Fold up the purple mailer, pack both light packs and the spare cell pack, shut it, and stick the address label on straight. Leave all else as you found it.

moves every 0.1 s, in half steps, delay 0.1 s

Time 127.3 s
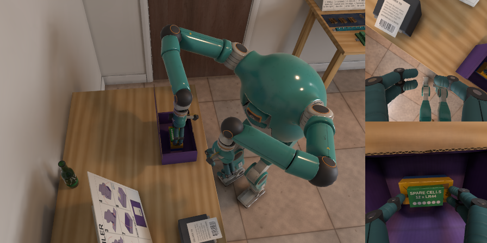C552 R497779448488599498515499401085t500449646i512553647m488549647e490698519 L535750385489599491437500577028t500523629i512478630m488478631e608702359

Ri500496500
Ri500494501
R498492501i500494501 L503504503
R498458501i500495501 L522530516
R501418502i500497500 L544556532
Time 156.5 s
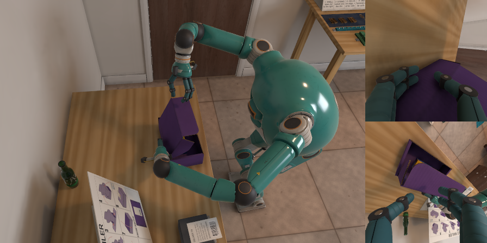C552 R500729458493592461579481442047t500467645i512532647m488532647e517711544 L480783427491564576492424564030t500524646i512478646m488477647e556741360

R506498467522460516500
R506500467521458514500
R506500467521456514500
R507500462526452515500e515462436
R507500458528448514500e522452432 Le498496501
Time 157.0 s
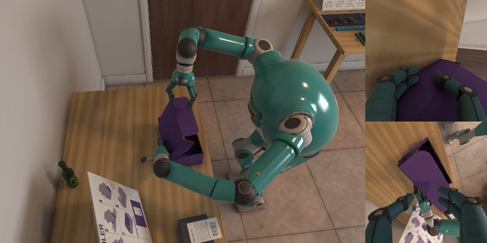C552 R501729450493597477596501473047t500467645i512532647m488532647e517706531 L480783427491564576492424564030t500524646i512478646m488477647e556741360

R507498458528446514500e526452426
R508498460528446514500e530460431
R507500468523458512500e525476448 L500502500
R504502480513474506500e517480467
R501514491505488503500e508488491
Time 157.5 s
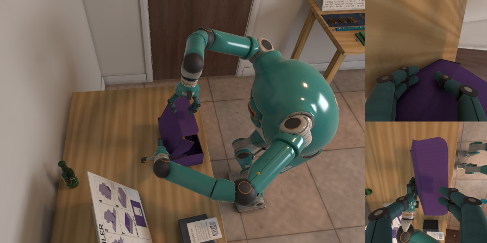C552 R503729440487599496597513518047t500467645i512532647m488532647e524695512 L480783427491564576492423564030t500524646i512478646m488477647e556741360

R499524498501496502500e499498504
R498530501
R501532502
R516536503
R534542508
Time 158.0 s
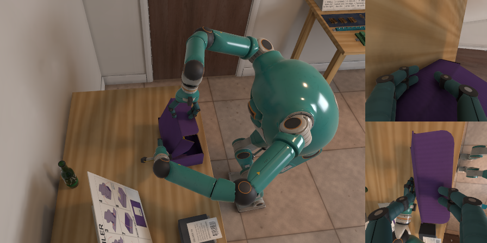C552 R503736440486599497597514522047t500467645i512532647m488532647e524696513 L480783427491564576492424564030t500524646i512478646m488477647e556741360

R543546509
R541544510501500502500
R539544509498500513500e494504521
R537544509493500530500
R525536507490500541500
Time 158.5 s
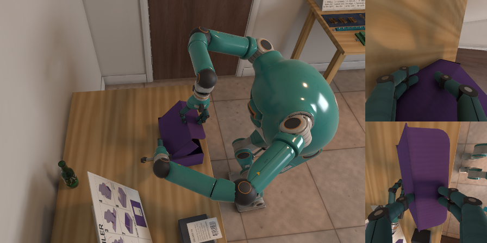C552 R514748442479598495595522522048t500467645i512532647m488532647e521699518 L480783427491564576492424564030t500524646i512478646m488477647e556741360

R514528504490500545500
R503528501491500539500
R496528499495500525500
R491528497498500513500
R488526495499500509500
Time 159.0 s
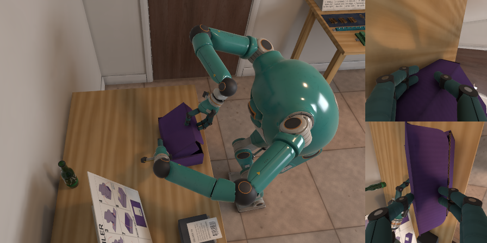C552 R516756443449585488583552519048t500467645i512532647m488532646e521698520 L480783427491564576492424564030t500524646i512478646m488477647e556741360

R484524497498500507500t500500501
R482522497497500505500
R487514498
R493506498501500502500
Rm500501501
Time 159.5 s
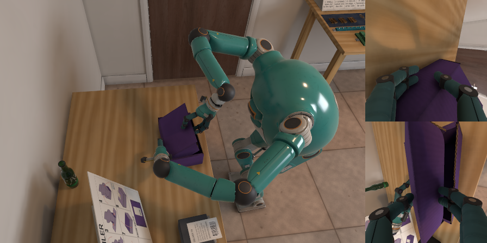C552 R512761442445583487580556518048t500467646i512532647m488532646e520701519 L480783427491564576492424564030t500524646i512478646m488477647e556741360

hold
hold
R503504501499500503500t500500499
R505508503 L501500497
R507514502m500499500
R507520502
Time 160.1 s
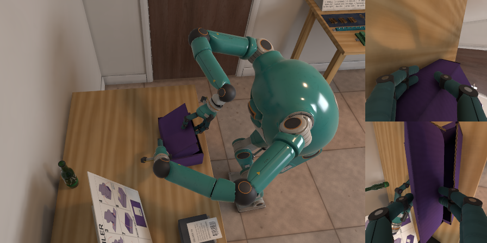C552 R513761442444582487580557518050t500466646i512532647m488533647e520702519 L480783427491564576492424564030t500524646i512478646m488477647e556741360

R507524502501500496500t500502500m500499499e499506496
R509524501503500491500
R509520501505500477500t500501500m500498499 Lm500501500
R509516501509500463500t500505499i500495499m500495499 L499498498
R509514503510500459500m500495499 L491478484
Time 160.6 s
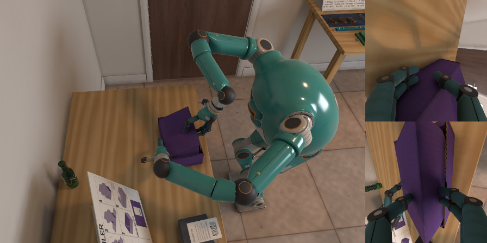C552 R516766442451586489584550519051t500466645i512533647m488533646e520704518 L481783427491564576492424564030t500524646i512478646m488477647e556741360

R511516503509500461500t500501500i500499500m500500501 L484452463
R511520503506500467500i500502501m500502501 L492436450
R511522501506500473500 L505428444m500499500
R506520500505500482500t500501501i500502500 L512428441
R504518501503500489500 L512428441
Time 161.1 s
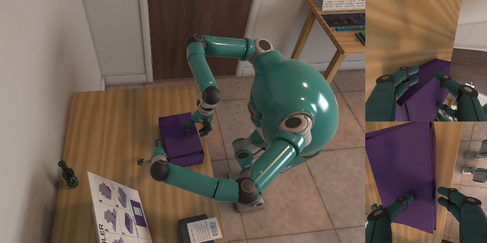C552 R519771443481598496596520522048t500466645i512531647m488531647e518710519 L479771417491565576492424564030t500524646i512478646m488477647e557735358

R503514501502500493500 L507454462
Rt500502500 L503484489
R500484500
R500460500
R500442500e508464506
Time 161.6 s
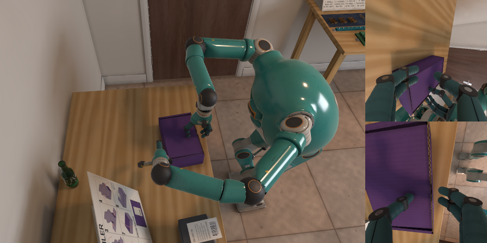C552 R520771443487599497597514522048t500467646i512532647m488532647e518710519 L481760409491565576492424564030t500524646i512478646m488477647e560731356

R500444500 Le500494500
R498462501
hold
hold
hold
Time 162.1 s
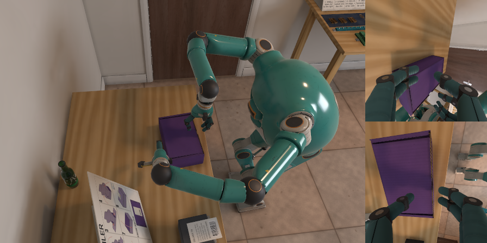C552 R519762443487599497597514522048t500467646i512532647m488532647e519705519 L481761409491565576492424564030t500524646i512478646m488477647e560730356

L534486470
L571474439
L587468425
L585468430
R500500500 L583470431502502499500
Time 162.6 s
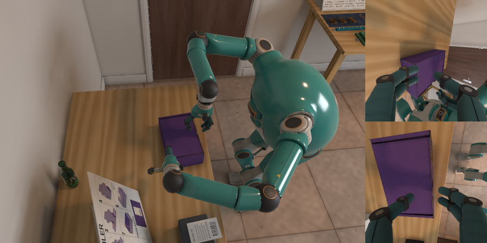C552 R519762443487599497597514522048t500467646i512532647m488532647e519705519 L493756399490565576492424564030t500524646i512478646m488477647e572727347

L576472435
L550480459
hold
hold
L498500501500500500500
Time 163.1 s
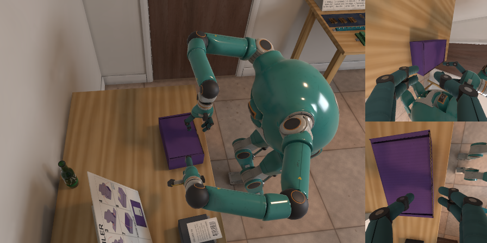C552 R520762443487599497597514522048t500467646i512532647m488532647e519705519 L509750386491564576492423564030t500524646i512478646m488477647e588721341

hold
B499500501
B493502511
B483506528
B472510545
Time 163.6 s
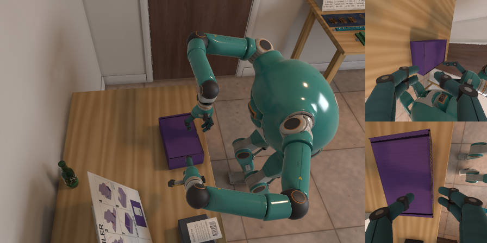C552 R520762442487599497596513523048t500467646i512532647m488532647e519705518 L510750385490564576492424564030t500524646i512478646m488477647e590721340

B464512555
L506498498 B463512557
B469510549
B479507534
B490503516
